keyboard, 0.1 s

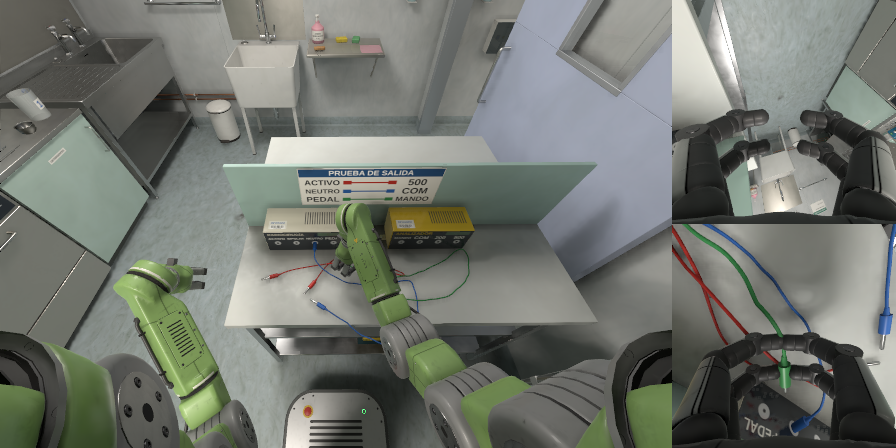R 45 754 406, 0 100 -1, -70 0 -72, 0, tips 20 -5 129, 18 4 129, -18 12 128, -18 -11 130. L -428 649 320, -31 82 48, -95 -31 -8, 30, tips 19 23 131, 18 -23 131, -18 -23 131, -18 23 131. Base. Head 0 52. Camera 807, 0 79 61, 100 0 0

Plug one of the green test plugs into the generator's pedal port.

R> a5 r1 e4 L> x1
